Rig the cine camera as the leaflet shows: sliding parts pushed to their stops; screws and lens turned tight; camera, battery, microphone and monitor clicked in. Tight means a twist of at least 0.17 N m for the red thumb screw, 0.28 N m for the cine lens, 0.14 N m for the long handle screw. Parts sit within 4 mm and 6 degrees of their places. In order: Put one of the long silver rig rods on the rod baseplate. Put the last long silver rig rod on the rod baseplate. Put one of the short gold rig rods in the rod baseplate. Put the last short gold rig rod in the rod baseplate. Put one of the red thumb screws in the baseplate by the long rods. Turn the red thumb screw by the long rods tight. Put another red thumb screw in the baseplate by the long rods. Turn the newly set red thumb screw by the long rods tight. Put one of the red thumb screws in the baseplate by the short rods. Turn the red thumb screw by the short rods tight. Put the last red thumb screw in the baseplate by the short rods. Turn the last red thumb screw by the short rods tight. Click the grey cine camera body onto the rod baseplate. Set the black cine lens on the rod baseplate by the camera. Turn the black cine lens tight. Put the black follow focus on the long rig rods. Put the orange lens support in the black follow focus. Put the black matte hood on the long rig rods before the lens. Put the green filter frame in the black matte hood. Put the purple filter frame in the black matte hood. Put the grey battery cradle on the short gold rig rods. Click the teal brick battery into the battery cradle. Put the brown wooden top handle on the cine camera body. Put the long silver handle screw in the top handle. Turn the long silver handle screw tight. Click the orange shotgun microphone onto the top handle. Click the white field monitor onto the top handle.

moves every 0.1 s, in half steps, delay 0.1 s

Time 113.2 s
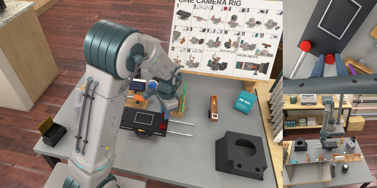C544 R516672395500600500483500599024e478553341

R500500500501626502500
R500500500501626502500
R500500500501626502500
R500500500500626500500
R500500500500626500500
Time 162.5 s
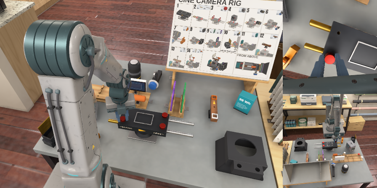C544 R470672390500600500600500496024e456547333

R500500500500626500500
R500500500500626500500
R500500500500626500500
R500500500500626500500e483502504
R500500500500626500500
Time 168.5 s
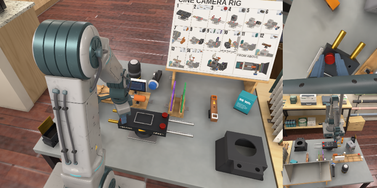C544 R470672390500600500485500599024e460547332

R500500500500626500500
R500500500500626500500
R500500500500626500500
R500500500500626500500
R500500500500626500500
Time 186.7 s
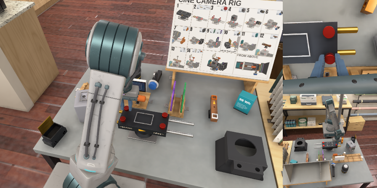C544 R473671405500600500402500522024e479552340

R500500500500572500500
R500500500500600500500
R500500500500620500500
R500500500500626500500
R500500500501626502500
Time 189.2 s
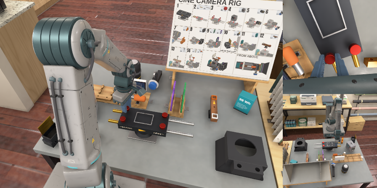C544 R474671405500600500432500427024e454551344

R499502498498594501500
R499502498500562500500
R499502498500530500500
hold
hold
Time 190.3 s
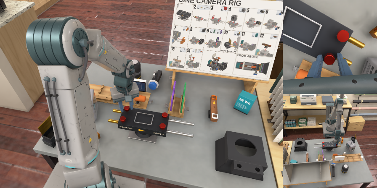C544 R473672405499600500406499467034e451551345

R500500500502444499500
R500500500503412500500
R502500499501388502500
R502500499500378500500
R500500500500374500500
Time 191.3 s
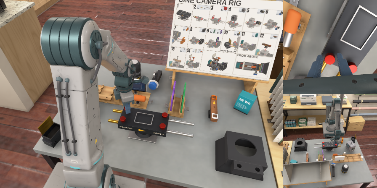C544 R473671405500600500550500414034e460551343

R500500500500374500500
R500500500500374500500
R500498500500374500500
R500500500500374500500
R500500500500374500500
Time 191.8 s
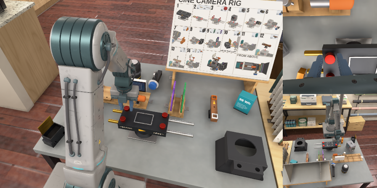C544 R473671405500600500600500505034e464551342

R502500499500374500500
R501500502500374500500
R502500499500374500500
R500500500500374500500
R500500500500374500500
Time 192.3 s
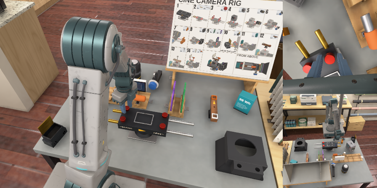C544 R474671405500600500541500591034e469551342

R500500500500374500500
R500500500500374500500
R500500500501374502500
R500500500501374502500
R502500499500378500500
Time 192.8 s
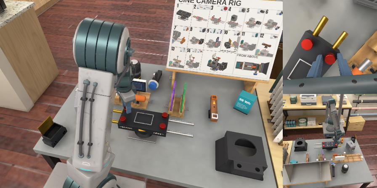C544 R473671405499600500437500578034e475552341

R500500500500396500500
R500500500500420500467
R500500500500456500500
R502500499500482500500
hold
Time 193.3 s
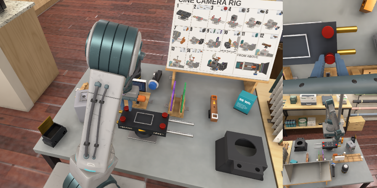C544 R473671405500600500402500520024e479553340

R500500500500506500500
R500500500500528500500
R500500500500556500500
R500500500500588500500
R500500500500612500500
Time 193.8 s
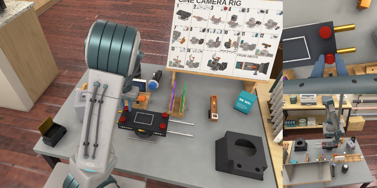C544 R473671405499600500410500543024e477552340

R500500500500624500500
R500500500500626500500
R500500500500626500500
R500500500500626500500
R500500500500626500500
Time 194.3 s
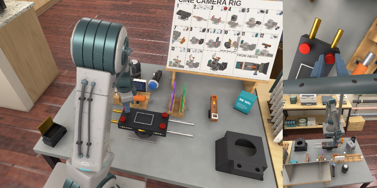C544 R473671405500600500495500600024e471551341

R500500500500626500500
R499500498500626500500
R499500498500626500500
R499500498500626500500
R499500498500626500500
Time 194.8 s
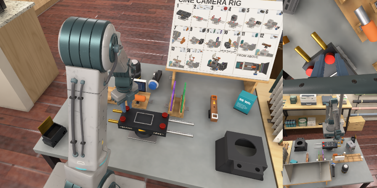C544 R473671405500600500587500550024e465551342

R500500500500626500500
R499500498498626501500
R499500498498626501500
R499500498500626500500
R499500498500626500500
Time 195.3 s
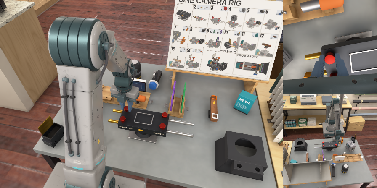C544 R473672405500600500584500446024e461551343

R499500498501626502500
R499500498501626502500
R499500498500626503500
R499500498498626501500
R499500498500626500500
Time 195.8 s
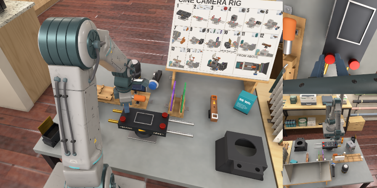C544 R473672405500600500491500400024e456551344

R500500497500626500500
R500502497498624501500
R500502497498606501500
R499502498498580501500
R499500498498544501500
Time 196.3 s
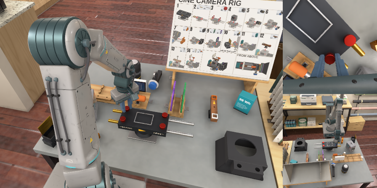C544 R474671405500600501411500455024e451551345

hold
R499500498498502501500
hold
hold
R500500497498500501511
hold
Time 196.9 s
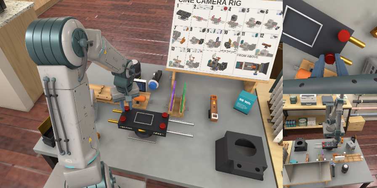C544 R474672405500600501406500467028e451551345

R499500498
hold
R500500503500486500500
R501500502500460500500
R502500499500428500500
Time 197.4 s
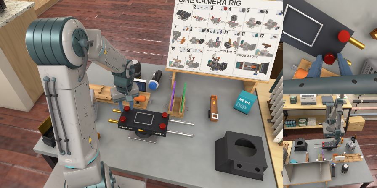C544 R473672405500600500410500456035e451551345

R502500499500398500500
R500500500503380500500
R501500502503374500500
R500500500500374500500
R500500500500374500500
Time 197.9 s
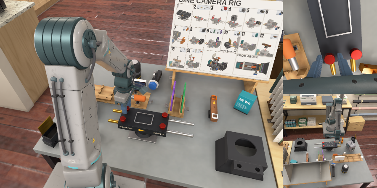C544 R474672405500600500487500401035e456551344

R500500500500374500500
R502500499500374500500
R500498500500374500500
R500498500500374500500
R500500500502374499500
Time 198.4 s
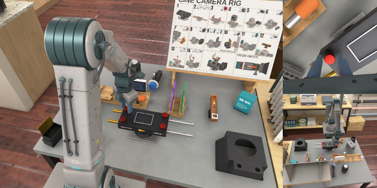C544 R474672405500600500583500444035e461551343

R500500500500374500500
R500500500500374500500
R500500500500374500500
R500500500500374500500
R500500500500374500500
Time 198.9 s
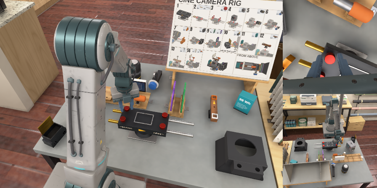C544 R473672405500600500588500548035e466551342

R500500500500374500500
R502500499500374500500
R502500499500374500500
R500500500500374500500
R500500500500374500500
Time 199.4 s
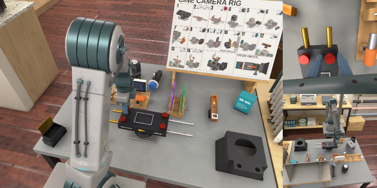C544 R474672405500600500498500600035e471551341

R500500500500374500500
R500500500500374500500
R500500500501374502500e534506494
R500500500501386502500
R500500500500408500500
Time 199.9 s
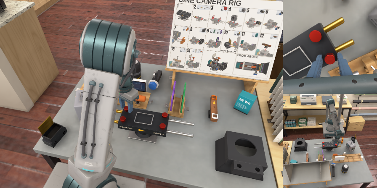C544 R474672405499600500411499546035e478552340

R500500500500440500466
R500500500500470500500
hold
hold
R500500500500516500500
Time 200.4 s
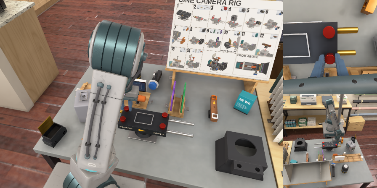C544 R473672405500600500402500519024e480553340

R500500500500542500500
R500500500500574500500
R500500500500602500500
R500500500500618500500
R500500500500624500500
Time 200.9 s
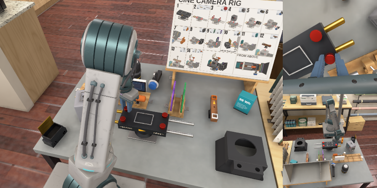C544 R473672405500600500435500576024e476552341

R500500500500626500500
R502500499500626500500
R502500499500626500500
R502500499500626500500
R502500499500626500500
